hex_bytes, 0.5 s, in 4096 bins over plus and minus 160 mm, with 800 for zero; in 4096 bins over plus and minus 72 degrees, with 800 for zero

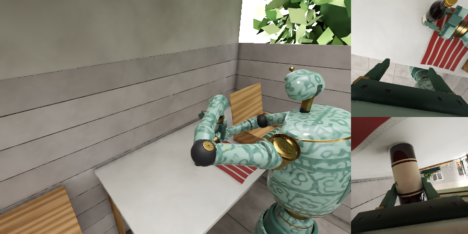R 111 734 953, -84 39 -38, 41 -2 -91, 59. L 178 533 776, 1 100 1, 76 -1 65, 100. Base. Camera 827, -2 44 90, 100 5 0

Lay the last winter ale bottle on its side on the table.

4EE8AB43D7C99A77DA8D380080080080080080016D800800800
